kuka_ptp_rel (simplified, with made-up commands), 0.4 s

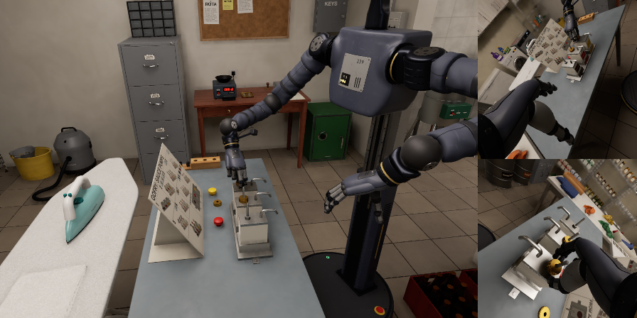R joints 27 30 -38 84 -110 68 122, 499 -138 152, -1 0 -100, 17 99 0, 39, tips 14 20 124, 24 74 126, 6 74 125, -10 39 62, -22 40 54. L joints 74 91 -91 109 114 -46 -51, 419 380 327, 0 0 -100, -57 82 0, 96, tips 15 12 123, 21 -106 124, 4 -106 125, -13 -107 122, -28 -104 102. Torso joints 934. Base. Camera 934 838 807, -36 -81 -46, -91 41 -2

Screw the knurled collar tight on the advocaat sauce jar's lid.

R: PTP_REL {A1 12.07, A2 -5.92, A3 -8.26, A4 -16.56, A5 8.54, A6 17.48, A7 -33.33}
R: GRIP(39.1)
R: SET_thumb({thumb_x 0.9, thumb_y -1.0, thumb_z 0.0})
R: SET_ring({ring_x 0.1, ring_y -0.1, ring_z 1.6})
R: SET_little({little_x 0.6, little_y -1.9, little_z 2.7})
L: PTP_REL {A1 0.03, A2 0.17, A3 0.03, A4 0.35, A5 -0.21, A6 0.06, A7 0.25}
